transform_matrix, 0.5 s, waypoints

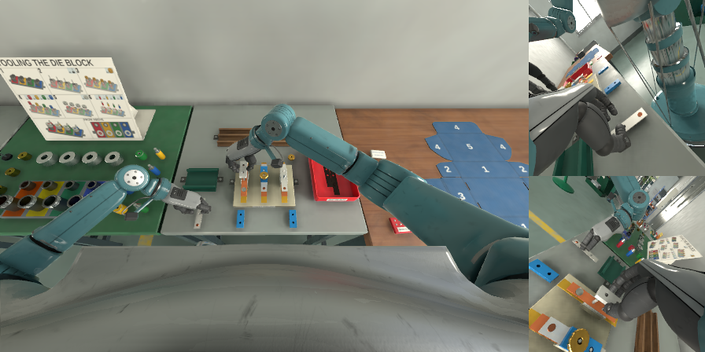R 411 71 107, 0 0 -100, 5 100 0, 20, tips 15 29 124, 24 63 125, 6 64 126. L 284 224 21, -11 -7 -99, 1 100 -7, 12, tips 17 -28 106, 17 -66 108, 6 -44 74. Base. Head 0 62. Camera 112 0 609, 47 0 -88, 0 -100 0
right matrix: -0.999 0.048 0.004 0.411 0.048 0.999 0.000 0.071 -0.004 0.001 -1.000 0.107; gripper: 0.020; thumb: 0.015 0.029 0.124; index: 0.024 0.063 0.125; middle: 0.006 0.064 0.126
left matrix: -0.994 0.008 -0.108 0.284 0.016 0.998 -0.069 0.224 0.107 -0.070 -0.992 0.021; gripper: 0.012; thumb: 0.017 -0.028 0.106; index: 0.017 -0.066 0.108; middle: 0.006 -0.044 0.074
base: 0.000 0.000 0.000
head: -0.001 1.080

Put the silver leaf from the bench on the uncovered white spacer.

right matrix: -0.999 0.049 0.010 0.410 0.049 0.999 -0.013 0.071 -0.011 -0.012 -1.000 0.101; gripper: 0.006; thumb: 0.016 0.036 0.123; index: 0.023 0.060 0.125; middle: 0.006 0.062 0.125
left matrix: -0.994 0.008 -0.108 0.284 0.016 0.998 -0.068 0.224 0.107 -0.069 -0.992 0.013; thumb: 0.018 -0.028 0.106
head: 0.000 1.069
